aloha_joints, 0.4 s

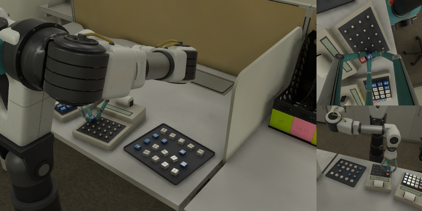R joints 72 2 -100 105 69 -86 -22, 385 182 52, -1 -1 -100, -62 78 0, 20, tips 0 -17 199, 13 8 199, -14 8 199. Torso joints 377. Camera -344 -670 821, 67 50 -55, 61 -79 1
[1.258, 0.028, -1.740, 1.834, 1.207, -1.501, -0.392, 0.11, 0.000, -0.017, 0.199, 0.013, 0.008, 0.199, -0.014, 0.008, 0.199, 0.377]

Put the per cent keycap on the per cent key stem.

[1.254, 0.025, -1.744, 1.829, 1.203, -1.498, -0.393, 0.03, 0.000, -0.014, 0.198, 0.010, 0.006, 0.198, -0.011, 0.004, 0.197, 0.377]
